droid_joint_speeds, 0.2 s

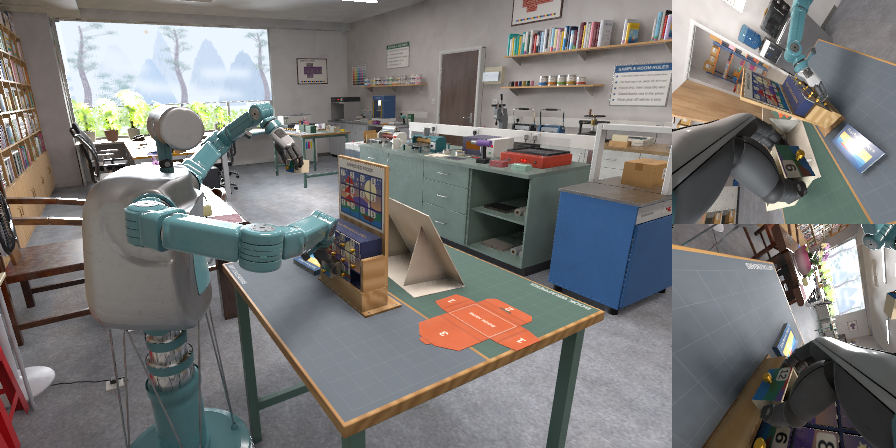R joints 93 34 -93 94 105 -42 -67, 530 -33 99, 41 16 -90, -32 95 3, 48, tips 16 14 124, 22 77 126, 5 78 125. L joints 149 71 -104 111 111 -74 -22, 450 299 373, 29 18 -94, -52 86 0, 48, tips 16 -15 124, 21 -78 125, 5 -78 125. Torso joints 282. Base. Camera 369 -1246 628, 14 94 -30, 99 -16 -3

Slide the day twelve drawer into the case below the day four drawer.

[0.00, 0.00, 0.00, 0.00, 0.00, 0.00, 0.00, 0.65, -0.006, -0.068, 0.013, 0.006, 0.047, 0.011, -0.001, 0.027, 0.006, 0.00, 0.00, 0.00, 0.00, 0.00, 0.00, 0.00, 0.65, 0.000, 0.000, 0.000, 0.000, 0.000, 0.000, 0.000, 0.000, 0.000, 0.000, 0.000, 0.000, 0.00]
